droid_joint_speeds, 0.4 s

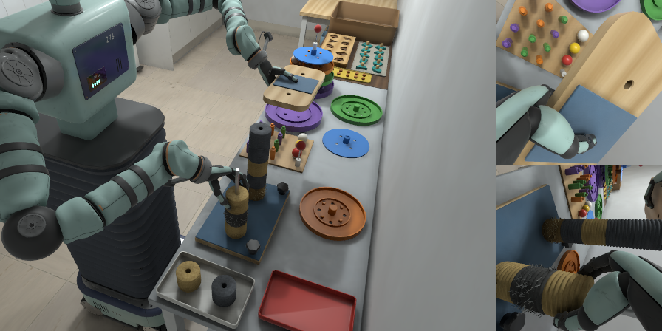R joints 45 51 -58 119 41 -60 11, 478 -102 151, 62 -17 -77, 26 97 0, 52, tips 13 8 105, 18 72 106, 4 72 105. L joints 58 81 -61 128 51 -63 -91, 525 259 295, 99 -16 0, 0 0 100, 15, tips 13 -25 104, 17 -53 105, 4 -53 105. Torso joints 315. Base. Camera 672 -655 787, -21 71 -67, 95 32 4

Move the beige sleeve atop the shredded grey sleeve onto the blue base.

[0.25, 0.13, 0.10, 0.20, 0.40, -0.26, 0.11, 0.58, -0.002, 0.012, -0.003, 0.000, -0.014, -0.002, 0.000, -0.010, -0.001, 0.00, 0.00, 0.00, 0.00, 0.00, 0.00, 0.00, 1.00, 0.000, 0.000, 0.000, 0.000, 0.000, 0.000, 0.000, 0.000, 0.000, 0.000, 0.000, 0.000, 0.000]
